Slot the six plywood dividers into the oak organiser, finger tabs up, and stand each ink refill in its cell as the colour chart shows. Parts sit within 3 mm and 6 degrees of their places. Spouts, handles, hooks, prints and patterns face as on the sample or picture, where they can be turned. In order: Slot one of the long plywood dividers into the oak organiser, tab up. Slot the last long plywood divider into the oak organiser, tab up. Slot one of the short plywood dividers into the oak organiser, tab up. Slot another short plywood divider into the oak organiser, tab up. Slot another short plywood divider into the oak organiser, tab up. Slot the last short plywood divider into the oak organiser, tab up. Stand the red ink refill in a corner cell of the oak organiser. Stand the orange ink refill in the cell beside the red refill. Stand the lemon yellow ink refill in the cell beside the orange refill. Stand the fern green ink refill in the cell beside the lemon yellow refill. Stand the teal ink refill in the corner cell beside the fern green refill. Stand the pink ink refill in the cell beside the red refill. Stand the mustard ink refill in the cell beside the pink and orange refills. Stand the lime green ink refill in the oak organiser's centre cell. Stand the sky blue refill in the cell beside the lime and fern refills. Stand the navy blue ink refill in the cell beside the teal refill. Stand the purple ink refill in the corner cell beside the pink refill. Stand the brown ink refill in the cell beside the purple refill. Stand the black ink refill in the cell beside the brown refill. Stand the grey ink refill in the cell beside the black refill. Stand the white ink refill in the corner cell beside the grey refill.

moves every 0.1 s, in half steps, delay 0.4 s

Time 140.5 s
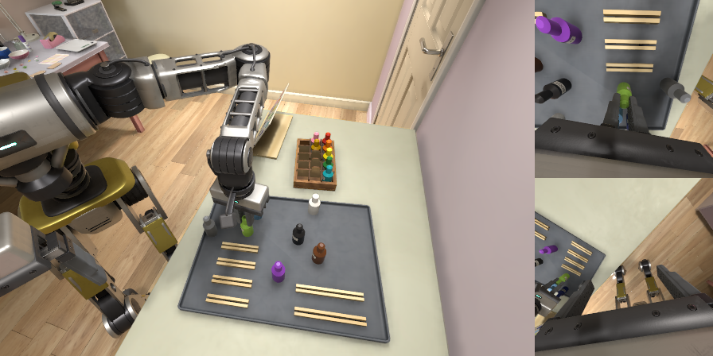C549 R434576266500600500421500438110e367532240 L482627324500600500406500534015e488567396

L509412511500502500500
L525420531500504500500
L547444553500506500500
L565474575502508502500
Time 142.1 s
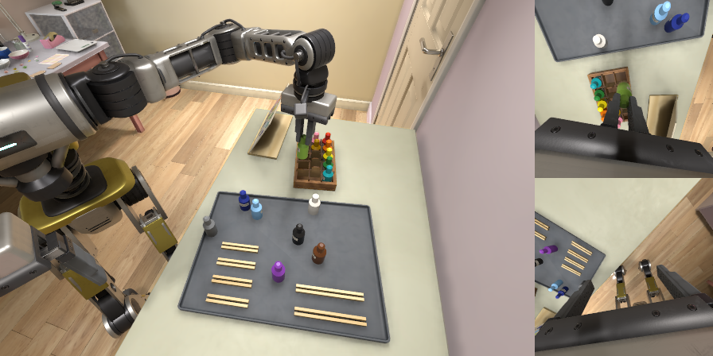C549 R434576266500600500421500438110e367532240 L522602369499600500414500551015e472562420

hold
L500500500
L500500500
L500512500
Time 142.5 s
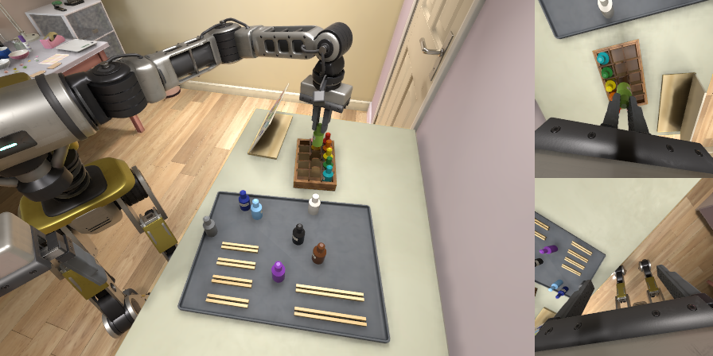C549 R434576266500600500421500438110e367532240 L532605381500600500417500556015e472562420

L500530498
L498544498
L498546500
L500544500
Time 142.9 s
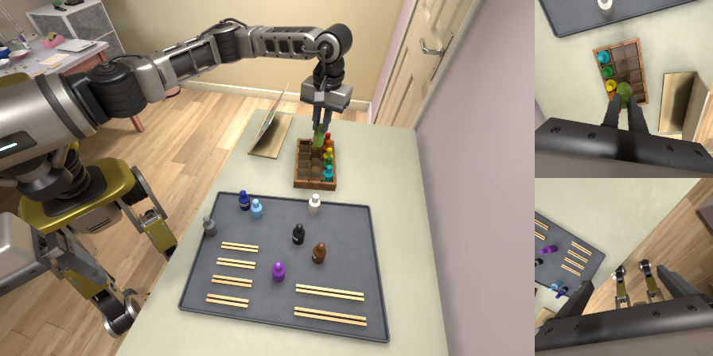C549 R434576266500600500421500438110e367532240 L532605382501600500417500556015e472562420

L500540500
L500538500
L500534500
L500530500
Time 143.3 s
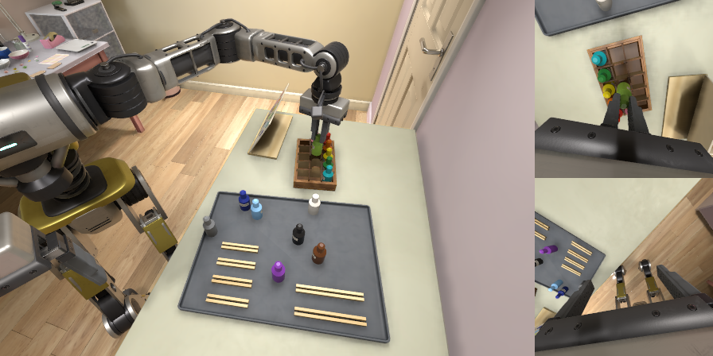C549 R434576266500600500421500438110e367532240 L532615381500600500417500556015e471561421

L500526500
L500518500
hold
hold
